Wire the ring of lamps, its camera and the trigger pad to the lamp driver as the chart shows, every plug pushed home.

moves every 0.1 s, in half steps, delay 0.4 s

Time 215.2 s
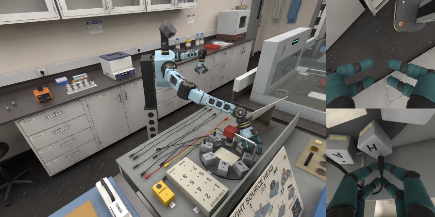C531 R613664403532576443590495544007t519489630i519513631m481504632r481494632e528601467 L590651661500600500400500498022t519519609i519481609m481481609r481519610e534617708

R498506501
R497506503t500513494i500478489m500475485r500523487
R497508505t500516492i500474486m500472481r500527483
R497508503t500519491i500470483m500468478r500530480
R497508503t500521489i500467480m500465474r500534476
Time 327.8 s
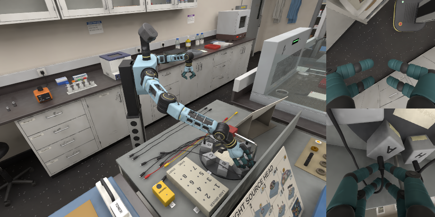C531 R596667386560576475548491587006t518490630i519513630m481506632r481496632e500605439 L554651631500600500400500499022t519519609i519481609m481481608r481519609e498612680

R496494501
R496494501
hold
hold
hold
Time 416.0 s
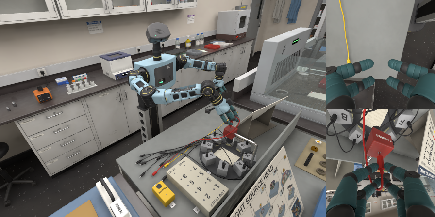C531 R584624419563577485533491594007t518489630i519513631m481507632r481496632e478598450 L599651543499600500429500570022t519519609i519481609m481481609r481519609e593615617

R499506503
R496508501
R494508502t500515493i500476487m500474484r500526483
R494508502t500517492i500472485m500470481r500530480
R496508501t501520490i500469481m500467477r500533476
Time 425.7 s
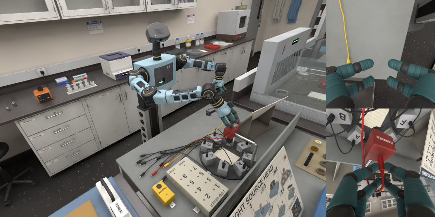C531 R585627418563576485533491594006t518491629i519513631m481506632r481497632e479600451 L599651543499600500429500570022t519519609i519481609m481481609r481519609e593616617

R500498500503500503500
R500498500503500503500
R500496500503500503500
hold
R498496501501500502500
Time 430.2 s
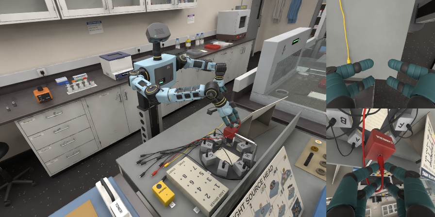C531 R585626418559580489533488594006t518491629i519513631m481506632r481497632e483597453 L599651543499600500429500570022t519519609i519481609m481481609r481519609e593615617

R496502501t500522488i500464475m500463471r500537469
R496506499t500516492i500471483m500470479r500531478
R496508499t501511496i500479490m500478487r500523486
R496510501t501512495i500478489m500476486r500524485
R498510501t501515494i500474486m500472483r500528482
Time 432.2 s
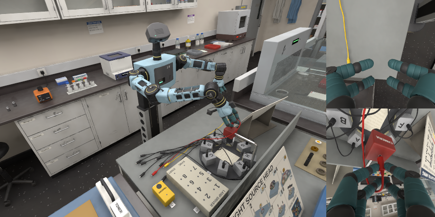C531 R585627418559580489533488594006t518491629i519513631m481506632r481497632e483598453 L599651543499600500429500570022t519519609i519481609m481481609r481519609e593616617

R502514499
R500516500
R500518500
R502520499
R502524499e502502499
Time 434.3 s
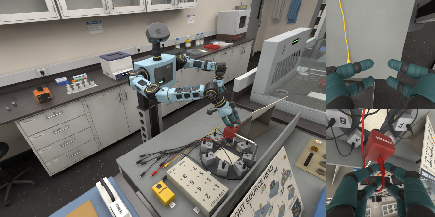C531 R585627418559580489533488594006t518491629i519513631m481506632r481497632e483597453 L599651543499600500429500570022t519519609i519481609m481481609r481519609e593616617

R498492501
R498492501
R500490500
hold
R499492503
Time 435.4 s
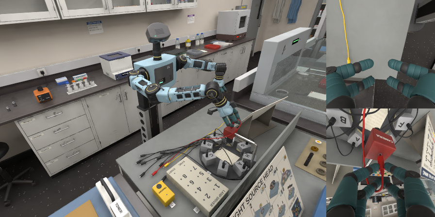C531 R586626418558580489534488593006t518491629i519513631m481506632r481497632e484596453 L599651543499600500429500570022t519519609i519481609m481481609r481519609e593615617

R498504501
R498506501
hold
R500508500
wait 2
R500508500
R500510500
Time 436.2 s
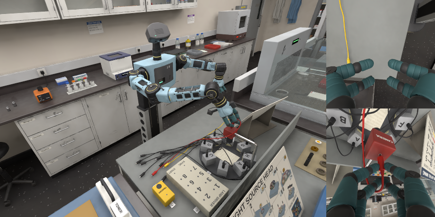C531 R586627418559580489533488594006t518491629i519513631m481506632r481497632e484597453 L599651543499600500429500570022t519519609i519481609m481481609r481519609e593615617

R502510499
R502512499
R502514499
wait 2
R502516499
R504518499
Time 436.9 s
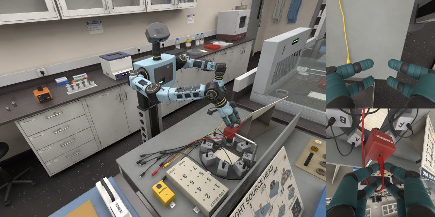C531 R586627418559580489533488594006t518491629i519513631m481506632r481497632e485597454 L599651543499600500429500570022t519519609i519481609m481481609r481519609e593616617

hold
R504520499
hold
R506522498
L501500497
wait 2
R502514499
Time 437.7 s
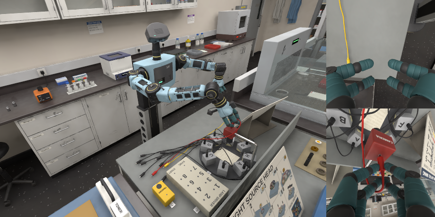C531 R586627418559580489533488594006t518491629i519513631m481506632r481497632e485597454 L598651544499600500429500570022t519519609i519481609m481481609r481519609e593616617

R500508500
R498504501
R496500501
R497498503
hold
R499500503
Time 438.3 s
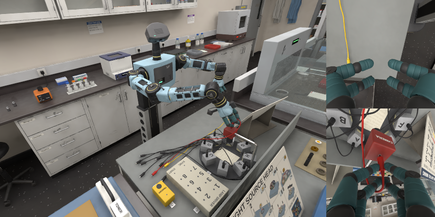C531 R586627418559580489533488594006t518491629i519513631m481506632r481497632e485597454 L599651543499600500429500570022t519519609i519481609m481481609r481519609e593616617

hold
hold
L495498472487496506500
L491498442475492513500
L486496422466488518500
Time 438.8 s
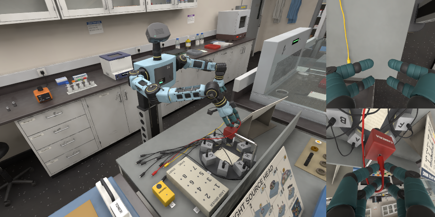C531 R586627418558580489533489594006t518491629i519513631m481506632r481497632e484597453 L599651543499600500429500570022t519519609i519481609m481481609r481519609e593616617

L487496418462488519500
L487494418460486520500
L487496418460486520500
L487494418461486517500
L486494416461488517500
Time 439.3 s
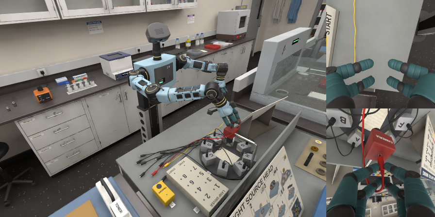C531 R586627418559580489533489594006t518491629i519513631m481506632r481497632e484597453 L597650533492599485425504566022t519519609i519481609m481481609r481519609e593618614

L486494416460488520500
L486494416460486520500
L486494416460486520500
L486492414460486518500
L488492413460486518500
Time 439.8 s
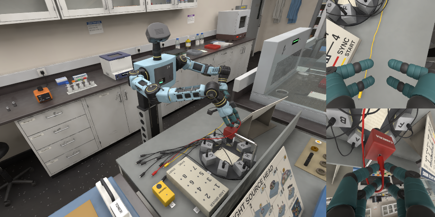C531 R586627418558580489533489594006t518491629i519513631m481506632r481497632e484597453 L595649513481588456418510556022t519519609i519481609m481481609r481519609e592624609

L486492414460486520500
L486492416462486519500
L486490416462486519500
L486490414460486518500
L488490413460486518500e468538454
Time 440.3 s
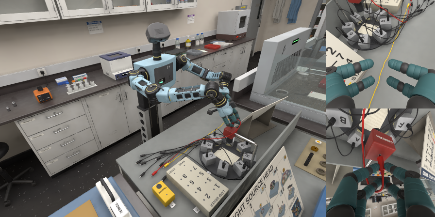C531 R586627418558580489533489594006t518491629i519513631m481506632r481497632e484597453 L592647492475567430411512544022t519519609i519481609m481481609r481519609e589632603

L488490413460486520500
L486490414462484519500
L486490416462484519500
L486490416461484517500
L488488413460486520500
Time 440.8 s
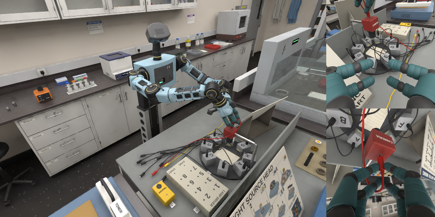C531 R586627418559580489533489594006t518491629i519513631m481506632r481497632e484597453 L590644472474540412406510532022t519519609i519481609m481481609r481519609e583641593

L488488420464486519500
L492492444475490513500
hold
hold
hold
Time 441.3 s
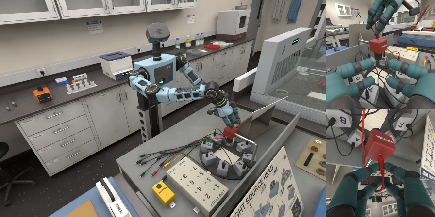C531 R586627418559580489533488594006t518491629i519513631m481506632r481497632e484597453 L588641452480508402402502520022t519519609i519481609m481481609r481519609e572648578

R499500503 L499498503
hold
R499498503
R497496503
R497496503499500498500
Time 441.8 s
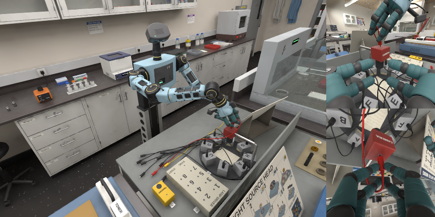C531 R586627418559580489533488594006t518491629i519513631m481506632r481497632e484597453 L587640447483500401401500517022t519519609i519481609m481481609r481519609e567650571

R495494504498500494500t501519490i500467479m500466475r500534474
R492494503497500491500t501513495i500475487m500473484r500527483
R491494503496500489500m500474485r500526484
R491494505497500486500t500516493i500472485m500471481r500530480
R491496505497500486500t500519490i500468481m500467477r500533476
R493498504499500490500t500517492i500472485m500470481r500530480
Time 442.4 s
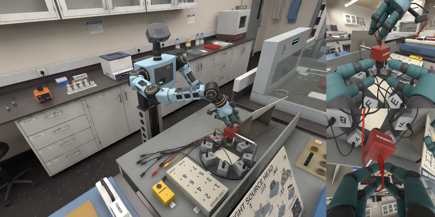C531 R585626418560579489533488594006t519491629i519513631m481506632r481497632e481598452 L587641446483500401401500517022t519519609i519481609m481481609r481519609e567650571

Rt500519490i500469481m500467477r500533476
R497498505499500498500t500514493i500476487m500474484r500526483
Rt500511496i500480491m500478488r500522487
hold
Rt500511495
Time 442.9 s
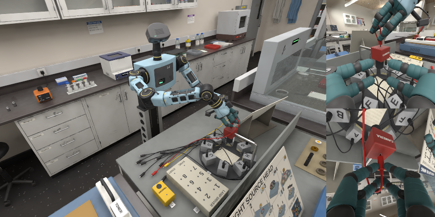C531 R584626418567573487533487594007t519490630i519513631m481506632r481497632e476601449 L587640446483500401401500517022t519519609i519481609m481481609r481519609e567650571

hold
hold
hold
R499498504
R500498506
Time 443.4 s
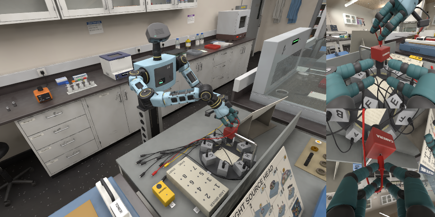C531 R584626418567573487532487594007t519490630i519514631m481507632r481496632e475601449 L587640446483500401401500517022t519519609i519481609m481481609r481519609e567650571

hold
hold
Rt500514493i500475487m500474484r500526483
Rt500517492i500472484m500470481r500530480
Rt500519490i500468481m500467477r500533476
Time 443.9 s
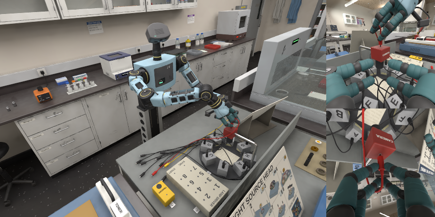C531 R584626418567573487532487594007t519490630i519514631m481507632r481496632e475601449 L587640446483500401401500517022t519519609i519481609m481481609r481519609e567650571

R497500505t500522487i500463476m500463471r500537470
R497502505t500524485i500461472m500460467r500540466
R497506505
R499508504
R501510502
R501510502
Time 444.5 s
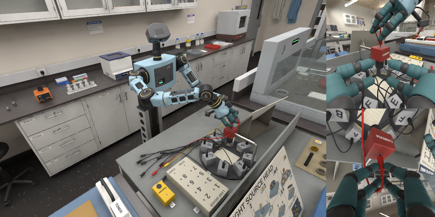C531 R584626418567573487532487594006t518490630i519513631m481506632r481497632e475601449 L587640446483500401401500517022t519519609i519481609m481481609r481519609e567650571

R501514502
R501516502
R503518501
R503520501
R503522501
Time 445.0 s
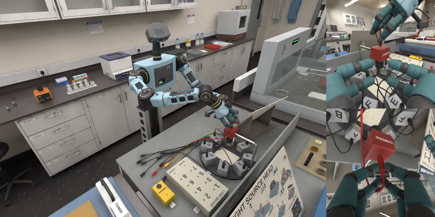C531 R584627418568573486532487594006t518491629i519513631m481506632r481497632e475601449 L587640447483500401401500517022t519519609i519481609m481481609r481519609e567650571

hold
R503516501
R501506502
R499500503
R499496503
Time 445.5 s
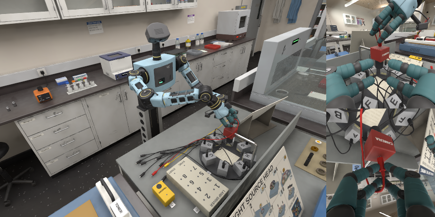C531 R584627419568572486532487594006t518492628i519514631m481506632r481497632e476602449 L586640447483500401401500517022t519519609i519481609m481481609r481519609e567650571

R499492503
hold
Rt500518491i500466479m500466476r500534474
R497496505
Rt500521489i500463476m500463472r500537470
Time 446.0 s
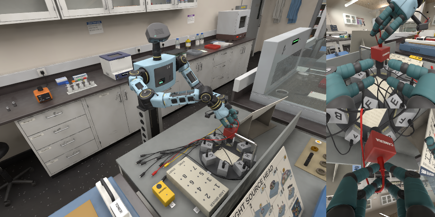C531 R584628418567573487532487594006t518491629i519513631m481506632r481497632e475602449 L587641446483500401401500517022t519519609i519481609m481481609r481519609e567650571

Rt500524486i500461472m500460468r500540466
hold
hold
Rt500520488i500464476m500465472r500536471
Rt500507496i500481489m500484488r500515487
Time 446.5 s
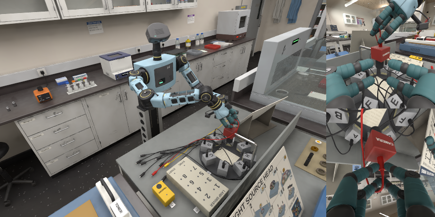C531 R584628418567573487532487594006t518491629i519513631m481506632r481497632e475602449 L587640446483500401401500517022t519519609i519481609m481481609r481519609e567650571

Rt500490501i500504498m500510498r500488498
Rt500484502i500513500m500520500r500478499
Rt500484502i500515501r500479501
Rt500490501i500511501m500513501r500481501
Rt500497500i500504500r500487500
Rr500490500
Rt500501500
hold
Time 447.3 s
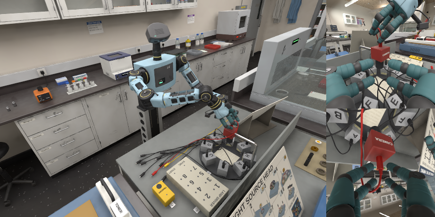C531 R584627419567573487532487594033t518475631i519524631m481523631r481479631e475602449 L587640447483500401401500517022t519519609i519481609m481481609r481519609e567650571

Rr500497500
Rr500499500
hold
Rr500500501
R494500502r500501501
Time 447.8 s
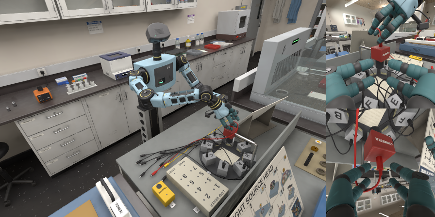C531 R584628419567573487532487594036t518474631i519526631m481526631r481470631e475602449 L587640447483500401401500517022t519519609i519481609m481481609r481519609e567650571

R489500504
R480496505r500501500
R471492508e473498490
R461484511e464494487
R449474513r500501500e451490485
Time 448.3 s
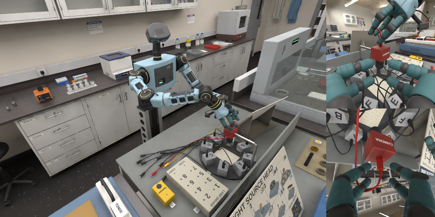C531 R584628419567573486533487594036t518474631i519526631m481526631r481472631e474602449 L587640447483500401401500517022t519519609i519481609m481481609r481519609e567650571

R441458514
R434442516
R430436517r500501500
R428440518
R442456515
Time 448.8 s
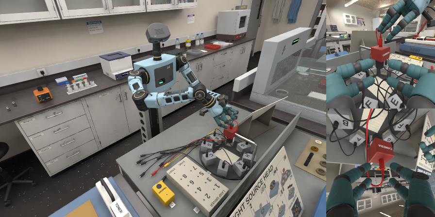C531 R576624420567572486533487594036t518474631i519526631m481526631r481473631e467601446 L587640446483500401401500517022t519519609i519481609m481481609r481519609e567650571

R465476510
hold
hold
hold
hold
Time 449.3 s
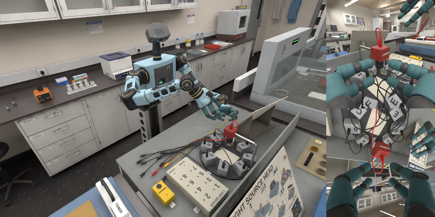C531 R561613423568572486533487594036t518474631i519526631m481526631r481474631e454598443 L587640446483500401401500517022t519519609i519481609m481481609r481519609e567650571

R494496513507512502500 L499498511511506490500
R489498523512526504500 L499498517521512482500
R486498528515536506500 L503500522530516477500
R485500530517540507500 L504500524532518476500
R485500530517540507500 L506500523534518476500
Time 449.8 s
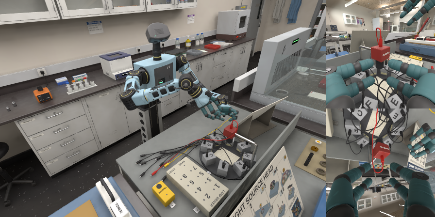C531 R561612423567573487533487594036t518474631i519526631m481526631r481474631e452598443 L587641446483500401401500517022t519519609i519481609m481481609r481519609e567650571

R483500531517538507500 L503498522533518474500
R482500529517538507500 L503498522533518474500
R482502529518538509500 L503498520534520476500
R482506529518538509500 L503498522534520476500
R483510531518538509500e518488502 L503496520534518476500
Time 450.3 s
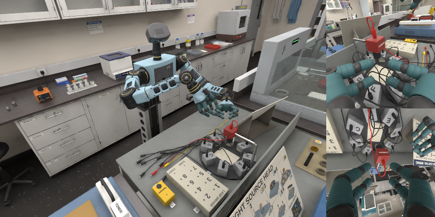C531 R557613428559578478559478578036t518474631i519526631m481526631r481474631e453596443 L587641451473527407406512531022t519519609i519481609m481481609r481519609e577642573

R483516531517540507500 L503496520534518476500
R481520532517540507500 L503496520534518476500
R481524530517538507500 L503494520533520474500
R481526530518538509500 L503494520533518474500
R481526530518538509500 L503494520534518476500
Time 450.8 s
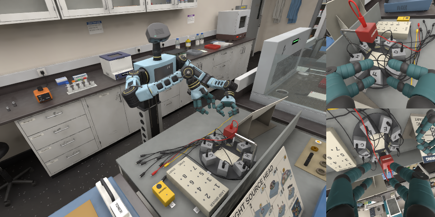C531 R553614435546585473580473553036t518474631i519526631m481526631r481474631e456594443 L588642455469555422414519548022t519519609i519481609m481481609r481519609e584632570

R481526532518538509500 L503494520534518476500
R479526532517538507500 L502492518534518476500
R479526532517538507500 L502492518533518474500
R479526532517540507500 L502492518533518474500
R479526532517540507500 L502494518533518474500
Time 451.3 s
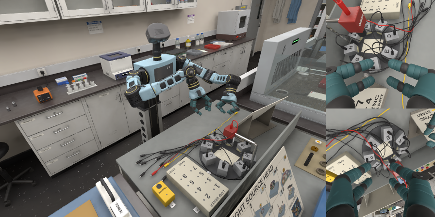C531 R549620441532591473594473522036t518474631i519526631m481526631r481474631e459594444 L589642460472578445426519565022t519519609i519481609m481481609r481519609e586620563

R481526532517538507500 L502494518533518474500
R482526534517538507500 L502492518533518474500
R480526534520538508500 L501492516532520475500
R480526534520538508500e504508501 L501492516530522477500
R480526534517538507500e507506502 L500494519525524481500
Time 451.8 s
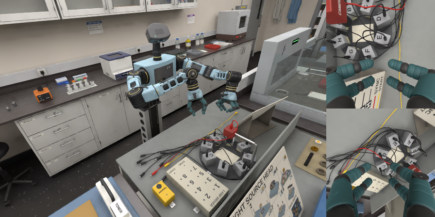C531 R543627448518596478597478486036t518474631i519526631m481526631r481474631e462597444 L590641465484595474442512580022t519519609i519481609m481481609r481519609e582607552

R480526534517538507500e500500500 L500494519518528485500
R480528534517540507500e500498500 L501496521511534490500
R480528534518540509500e500502500 L499500523506540494500
R482528535517538507500e496510499 L499500523501544497500
R482528534517536507500 L499500523500544500500
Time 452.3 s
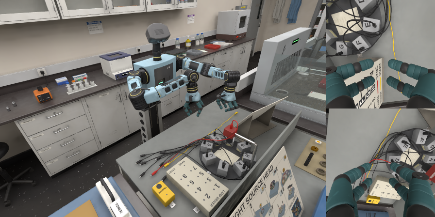C531 R539633455508599487590487458036t518474631i519526631m481526631r481474631e463599445 L591640468497600495456503590022t519519609i519481609m481481609r481519609e577600545

R487518525512524504500 L499498523500544500500
L497498522500544500500
L497498522500544500500
R499500503 L497500522500544500500
R499500503500500500500 L497500522500544500500e515498514
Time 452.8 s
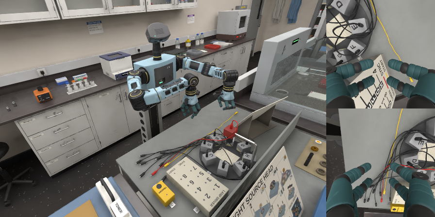C531 R535640463500600499573499432036t518474631i519526631m481526631r481474631e462600444 L591640472500600499487501599022t519519609i519481609m481481609r481519609e578600547

L497500522500544500500
L497498522499544498500
L494500521497544497500
L494500521492542494500
L494502521489538491500
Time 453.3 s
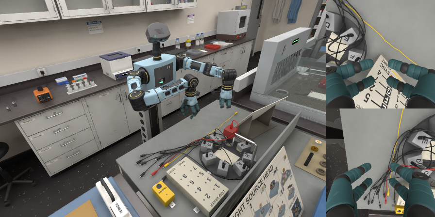C531 R534640463500600500571500430036t518474631i519526631m481526631r481474631e462601444 L591640476500600499523501597022t519519609i519481609m481481609r481519609e583602551

L496502520484536489500
L496502518480536486500
L496502518480536486500
L496502518478534484500
L494504519478534484500
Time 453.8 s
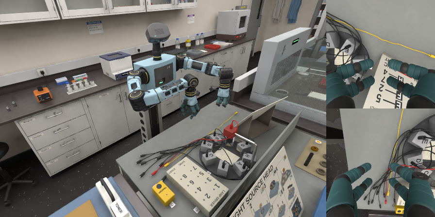C531 R534640463500600500571500430036t518474631i519526631m481526631r481474631e462601444 L590640481504600493553504585022t519519609i519481609m481481609r481519609e588604558

L494502519478534484500
L492502520478536484500
L493502517480532486500
L494502513486522490500
hold
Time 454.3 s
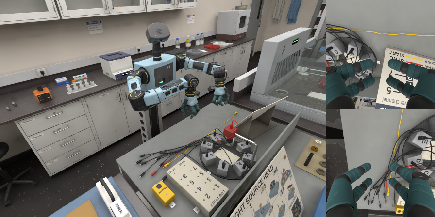C531 R534640463500600500571500430036t518474631i519526631m481526631r481474631e462601444 L589641484512596474575508565022t519519609i519481609m481481609r481519609e593608570

hold
hold
hold
L499498503
L499498504
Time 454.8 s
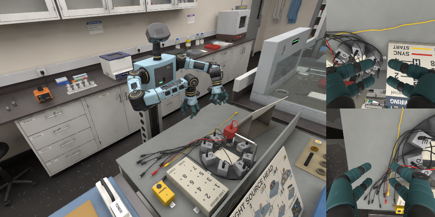C531 R534640464500600500571500430036t518474631i519526631m481526631r481474631e462601444 L588641486515591460586508550022t519519609i519481609m481481609r481519609e596610580

R498498501
hold
hold
R498500501
hold
hold
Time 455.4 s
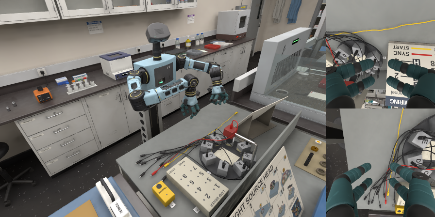C531 R534640463500600500571500430036t518474631i519526631m481526631r481474631e462601444 L588641486514591461586508550022t519519609i519481609m481481609r481519609e596610580

L497500510492514494500
L495502516484526489500
L493502522478534486500
L491502524478534484500
L491502522478534484500e505504566
L492504520478532484500
L494502515486524490500
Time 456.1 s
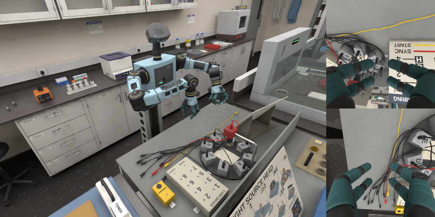C531 R534640463500600500571500430036t518474631i519526631m481526631r481474631e462601444 L588642487514588454591507541022t519519609i519481609m481481609r481519609e597611584

hold
L497498503497504499500
hold
hold
B500499500
